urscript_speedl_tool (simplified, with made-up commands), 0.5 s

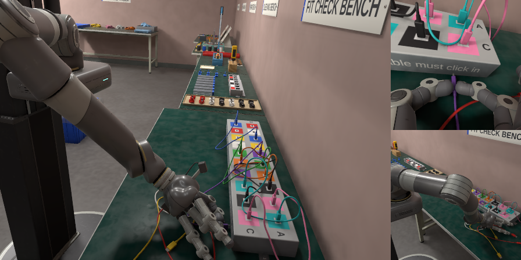R 100 518 594, 81 55 -21, -14 -17 -98, 3, tips 0 -16 158, 30 109 168, 0 9 159, -30 116 164. Base. Camera 1280, 2 39 92, 100 -6 0

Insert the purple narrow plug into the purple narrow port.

speedl(in_tool([0.048, 0.001, -0.084, 0.06, -0.04, 0.12]), a=5)
rq_move(255)
set_thumb([0.000, 0.014, -0.008])
set_index([0.000, -0.021, 0.012])
set_middle([0.000, -0.019, -0.012])
set_ring([0.000, -0.015, 0.009])
set_base([0.000, 0.000, 0.000])
